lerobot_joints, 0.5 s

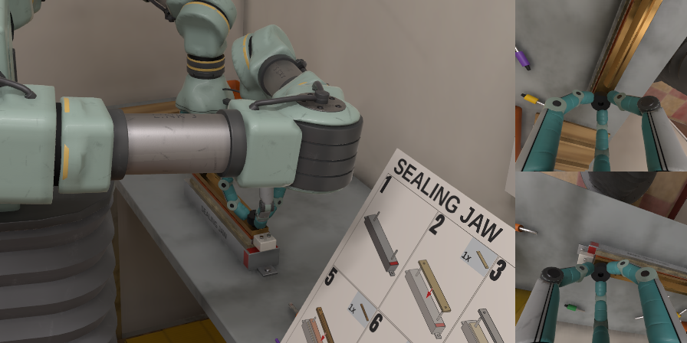R joints 84 1 -90 93 -131 109 149, 431 87 77, 0 0 -100, 4 100 0, 22, tips 0 -20 145, 17 8 145, -16 9 145. L joints 94 60 -104 126 -124 97 -79, 391 282 78, 0 0 -100, -44 -90 0, 23, tips 0 19 146, 16 -12 146, -18 -8 146. Torso joints 383. Base. Camera 132 -972 688, 24 86 -44, 97 -25 4
{"right_j1.pos": 84.3, "right_j2.pos": 1.3, "right_j3.pos": -90.3, "right_j4.pos": 93.0, "right_j5.pos": -130.9, "right_j6.pos": 108.8, "right_j7.pos": 148.8, "right_grip.pos": 16, "right_thumb_x.pos": 0.0, "right_thumb_y.pos": -19.8, "right_thumb_z.pos": 145.1, "right_index_x.pos": 17.0, "right_index_y.pos": 8.1, "right_index_z.pos": 145.0, "right_middle_x.pos": -16.4, "right_middle_y.pos": 8.9, "right_middle_z.pos": 145.5, "left_j1.pos": 94.2, "left_j2.pos": 60.0, "left_j3.pos": -104.0, "left_j4.pos": 126.3, "left_j5.pos": -124.1, "left_j6.pos": 96.5, "left_j7.pos": -78.7, "left_grip.pos": 16, "left_thumb_x.pos": 0.0, "left_thumb_y.pos": 19.0, "left_thumb_z.pos": 145.6, "left_index_x.pos": 15.9, "left_index_y.pos": -11.6, "left_index_z.pos": 145.9, "left_middle_x.pos": -17.6, "left_middle_y.pos": -8.0, "left_middle_z.pos": 145.5, "t1.pos": 382.6, "forward.pos": 0.0, "left.pos": 0.0, "turn_left.pos": 0.0}

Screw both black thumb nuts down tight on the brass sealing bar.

{"right_j1.pos": 82.6, "right_j2.pos": 0.9, "right_j3.pos": -88.1, "right_j4.pos": 92.1, "right_j5.pos": -134.2, "right_j6.pos": 112.1, "right_j7.pos": 164.7, "right_grip.pos": 0, "right_thumb_x.pos": 2.0, "right_thumb_y.pos": -0.5, "right_thumb_z.pos": 134.8, "right_index_x.pos": -15.5, "right_index_y.pos": -0.6, "right_index_z.pos": 123.8, "right_middle_x.pos": -1.3, "right_middle_y.pos": -1.2, "right_middle_z.pos": 137.6, "left_j1.pos": 98.1, "left_j2.pos": 59.5, "left_j3.pos": -109.1, "left_j4.pos": 125.8, "left_j5.pos": -121.7, "left_j6.pos": 92.8, "left_j7.pos": -117.7, "left_grip.pos": 5, "left_thumb_x.pos": 0.0, "left_thumb_y.pos": -1.3, "left_thumb_z.pos": 134.5, "left_index_x.pos": -7.7, "left_index_y.pos": 11.1, "left_index_z.pos": 126.6, "left_middle_x.pos": 10.1, "left_middle_y.pos": 0.8, "left_middle_z.pos": 128.8, "t1.pos": 382.7, "forward.pos": -0.2, "left.pos": -0.2, "turn_left.pos": 0.0}
